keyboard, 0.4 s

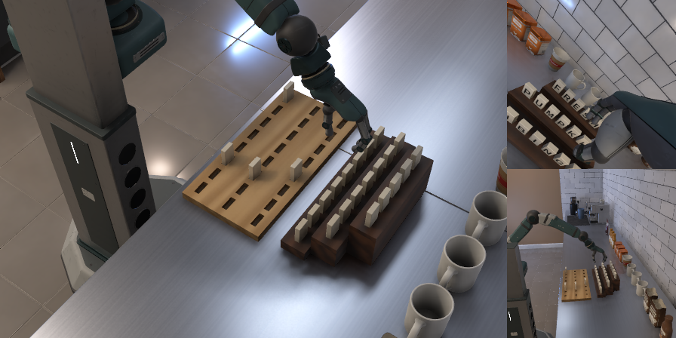R 158 1024 950, -2 100 -4, 80 -1 -60, 50, tips 15 15 124, 24 79 125, 7 79 125. Base. Camera 2099, -2 76 65, 100 2 0

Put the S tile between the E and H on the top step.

> a61 r6 w66 i1 x1
